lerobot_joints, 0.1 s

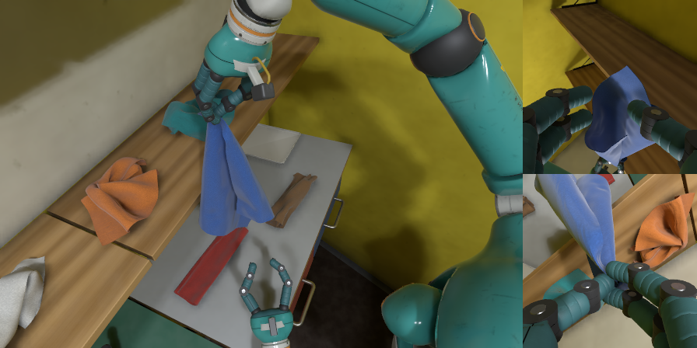R joints 142 39 -84 57 108 -96 -10, 521 -30 1387, 48 6 -88, 42 86 29, 0, tips 0 -5 144, 12 5 146, -12 -1 144. L joints 22 35 -42 110 -144 -20 89, 444 8 1014, 56 -71 42, 79 62 0, 30, tips 0 24 145, 12 -23 147, -12 -23 147. Torso joints 482. Base. Camera 236 279 1659, 40 -58 -71, -86 -50 -7
{"right_j1.pos": 142.3, "right_j2.pos": 39.1, "right_j3.pos": -83.6, "right_j4.pos": 56.7, "right_j5.pos": 108.3, "right_j6.pos": -95.8, "right_j7.pos": -9.9, "right_grip.pos": 0, "right_thumb_x.pos": 0.0, "right_thumb_y.pos": -5.0, "right_thumb_z.pos": 144.3, "right_index_x.pos": 11.5, "right_index_y.pos": 4.8, "right_index_z.pos": 146.2, "right_middle_x.pos": -11.5, "right_middle_y.pos": -0.8, "right_middle_z.pos": 144.2, "left_j1.pos": 22.2, "left_j2.pos": 34.8, "left_j3.pos": -41.9, "left_j4.pos": 110.3, "left_j5.pos": -144.5, "left_j6.pos": -20.1, "left_j7.pos": 88.8, "left_grip.pos": 23, "left_thumb_x.pos": 0.0, "left_thumb_y.pos": 23.9, "left_thumb_z.pos": 145.4, "left_index_x.pos": 11.5, "left_index_y.pos": -22.9, "left_index_z.pos": 146.8, "left_middle_x.pos": -11.5, "left_middle_y.pos": -22.7, "left_middle_z.pos": 146.9, "t1.pos": 482.1, "forward.pos": 0.0, "left.pos": 0.0, "turn_left.pos": 0.0}

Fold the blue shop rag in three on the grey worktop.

{"right_j1.pos": 142.3, "right_j2.pos": 39.1, "right_j3.pos": -83.6, "right_j4.pos": 56.6, "right_j5.pos": 108.3, "right_j6.pos": -95.8, "right_j7.pos": -9.9, "right_grip.pos": 0, "right_thumb_x.pos": 0.0, "right_thumb_y.pos": 7.8, "right_thumb_z.pos": 137.5, "right_index_x.pos": 11.5, "right_index_y.pos": -5.9, "right_index_z.pos": 141.4, "right_middle_x.pos": -11.5, "right_middle_y.pos": -7.4, "right_middle_z.pos": 140.7, "left_j1.pos": 22.3, "left_j2.pos": 34.8, "left_j3.pos": -41.9, "left_j4.pos": 110.3, "left_j5.pos": -144.4, "left_j6.pos": -20.1, "left_j7.pos": 88.8, "left_grip.pos": 23, "left_thumb_x.pos": 0.0, "left_thumb_y.pos": 24.2, "left_thumb_z.pos": 145.5, "left_index_x.pos": 11.5, "left_index_y.pos": -23.4, "left_index_z.pos": 147.2, "left_middle_x.pos": -11.5, "left_middle_y.pos": -22.5, "left_middle_z.pos": 147.0, "t1.pos": 482.1, "forward.pos": 0.0, "left.pos": 0.0, "turn_left.pos": 0.0}
